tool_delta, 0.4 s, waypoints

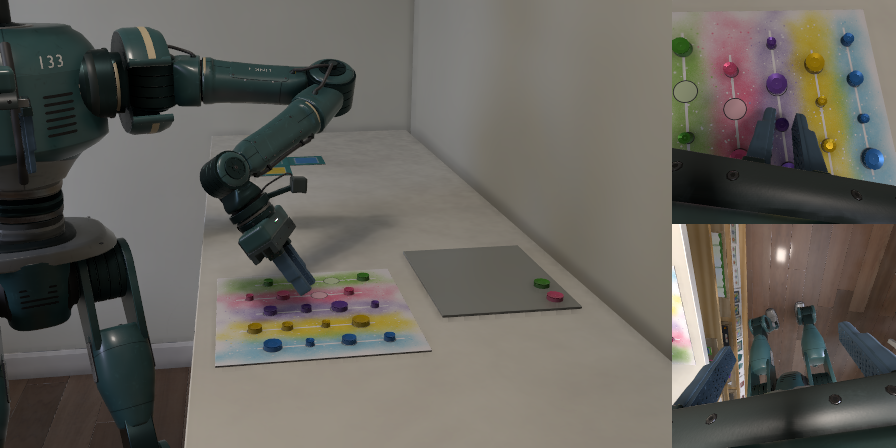R -446 229 880, 0 100 0, -90 0 -44, 110. L -51 460 1050, 57 81 -11, -18 0 -98, 19. Base. Camera 510, 0 33 95, 100 0 0

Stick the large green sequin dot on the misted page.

R500500500 L628434585498500503520
